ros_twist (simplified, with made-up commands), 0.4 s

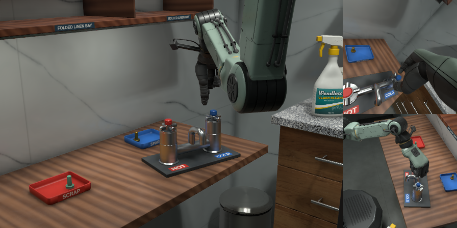R 406 -412 198, 0 1 -100, 32 -95 -1, 19, tips 19 29 149, 20 83 150, 8 52 89, -13 48 80. Camera -122 720 517, 48 -83 -29, -87 -49 -1

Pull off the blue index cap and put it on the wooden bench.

twist: {linear: {x: -0.027, y: -0.074, z: 0.007}, angular: {x: 0.01, y: 0.00, z: -0.15}}
gripper: {position: 0.019}
thumb: {thumb_x: 0.000, thumb_y: 0.000, thumb_z: 0.000}
index: {index_x: 0.000, index_y: 0.000, index_z: 0.000}
middle: {middle_x: 0.000, middle_y: 0.000, middle_z: 0.000}
ring: {ring_x: 0.000, ring_y: 0.000, ring_z: 0.000}
